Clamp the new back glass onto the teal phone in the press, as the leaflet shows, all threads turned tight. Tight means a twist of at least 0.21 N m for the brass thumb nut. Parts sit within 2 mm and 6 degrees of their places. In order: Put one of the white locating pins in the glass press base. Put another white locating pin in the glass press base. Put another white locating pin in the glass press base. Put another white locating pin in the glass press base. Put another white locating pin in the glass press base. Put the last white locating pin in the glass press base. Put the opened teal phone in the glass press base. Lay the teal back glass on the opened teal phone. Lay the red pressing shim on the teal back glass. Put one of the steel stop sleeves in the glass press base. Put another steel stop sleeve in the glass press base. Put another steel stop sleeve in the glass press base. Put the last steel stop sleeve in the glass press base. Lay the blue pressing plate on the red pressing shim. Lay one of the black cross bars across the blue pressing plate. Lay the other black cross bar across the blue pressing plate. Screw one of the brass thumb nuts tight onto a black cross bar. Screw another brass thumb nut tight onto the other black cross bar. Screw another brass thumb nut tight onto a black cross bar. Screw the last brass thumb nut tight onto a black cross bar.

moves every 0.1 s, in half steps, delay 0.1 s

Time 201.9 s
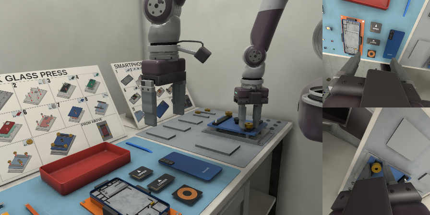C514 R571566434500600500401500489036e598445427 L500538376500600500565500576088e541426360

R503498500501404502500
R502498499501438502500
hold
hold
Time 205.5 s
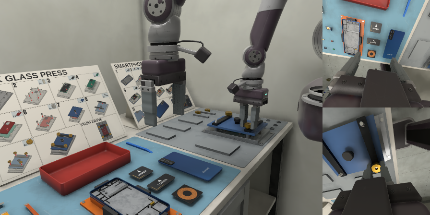C514 R571566434500600500561500421025e598445428 L501538376500600500565500576088e541426360

R502498499498604501500
R503498497498582501500
R503498497500540500500
R503498497500510500500
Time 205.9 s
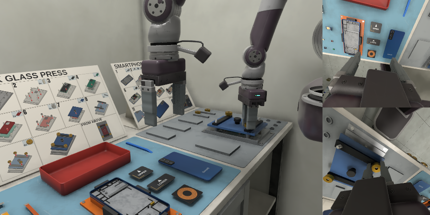C514 R571566434500600500500500400025e598444428 L500538376500600500565500576088e541426360

hold
hold
R502498499500500500511
hold
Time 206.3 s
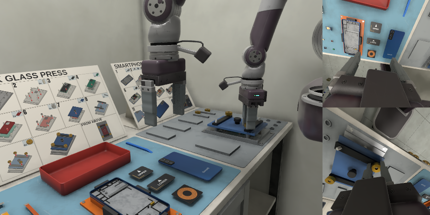C514 R571566434500600500499500400026e598444428 L501538376500600500565500576088e541426360

hold
R503500500
R503500500500476500500
R503500500500434500500e507502499 Le498500501
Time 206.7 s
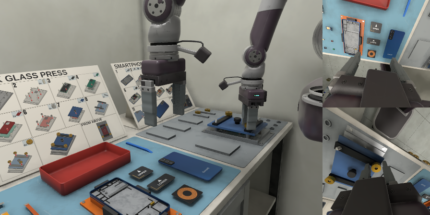C514 R571566434500600500501500400036e597444428 L500538376500600500565500576088e541426360

R504498499500404500500
R503498500501396502500
R502498499501396502500
R502498499500396500500
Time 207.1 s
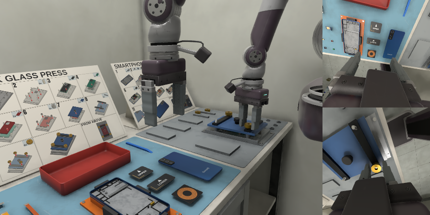C514 R571566434500600500564501423036e598445428 L501538376500600500565500576088e541426360

R503498500502394499500
R503500500502394499500
R503500500500396500500
R503498500500396500500
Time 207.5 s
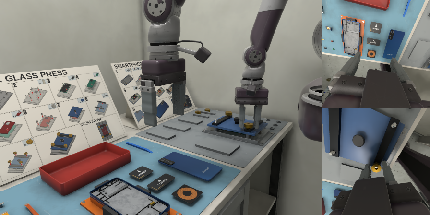C514 R571567434500600500600500491036e598445428 L500538376500600500565500576088e541426360

R502498499500394500500
R502498499500394500500
R503498500503396500500
R503498500503396500500
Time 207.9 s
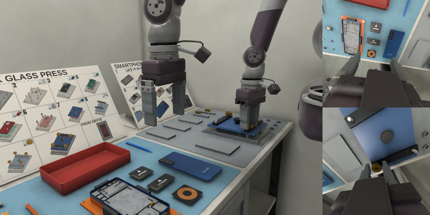C514 R571566434500600500577500564036e598445428 L500538376500600500565500576088e541426360

R503498500500394500500
R503498500500394500500
R503500500503396500500
R502500499503396500500
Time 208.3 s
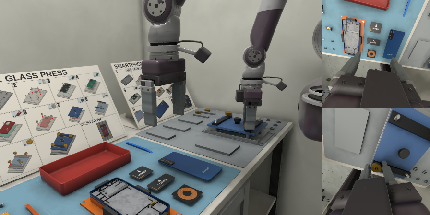C514 R571566434500600500509500600036e598444428 L500538376500600500565500576088e541426360

R503498497500396500500
R504498499500396500500
R503498500503396500500
R503498500503394500500
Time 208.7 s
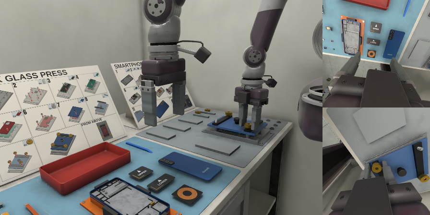C514 R571566434500600500436500577036e598444428 L500538376500600500565500576088e541426360

R503498500502394499500
R503500500500396500500e504504499 Le498500501
R502500499500396500500
R502498499501394502500
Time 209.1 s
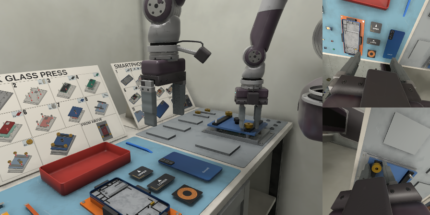C514 R571567434500600500400500509036e598445428 L500538376500600500565500576088e541426361

R503498500501394502500
R503498500501396502500
R503498500503420500500
R503498500500460500500
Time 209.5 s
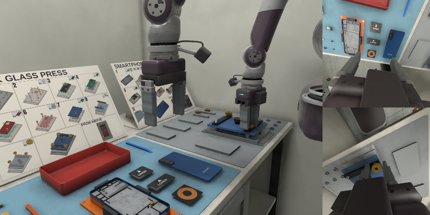C514 R571566434500600500422500438036e598445428 L501538376500600500565500576088e541426361

hold
R502500499500500500500
hold
hold
